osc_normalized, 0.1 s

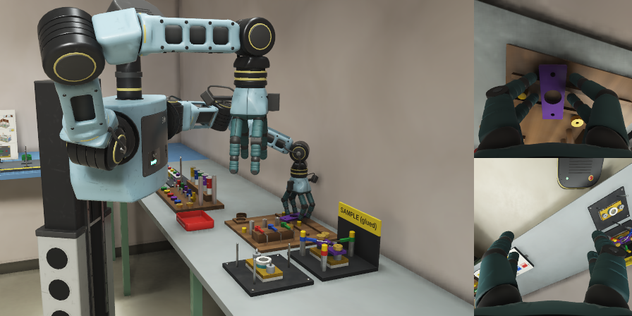R 389 -270 381, 0 0 -100, 0 100 0, 112, tips 19 -66 131, 19 66 131, -19 66 131, -19 -66 131. L 458 506 33, 0 0 -100, 73 -68 0, 47, tips 19 31 131, 19 -32 131, -19 -31 131, -19 31 131. Base. Camera 509 -1156 566, -16 97 -20, 99 16 1

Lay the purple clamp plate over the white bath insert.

[0.000, 0.000, 0.000, 0.000, 0.000, 0.000, -1.00, 0.000, 0.000, 0.000, 0.000, 0.000, 0.000, 0.000, 0.000, 0.000, 0.000, 0.000, 0.000, 0.000, 0.000, 0.000, 0.000, 0.000, 0.000, 0.17, 0.000, 0.000, 0.000, 0.000, 0.000, 0.000, 0.000, 0.000, 0.000, 0.000, 0.000, 0.000, 0.000, 0.000, 0.000]
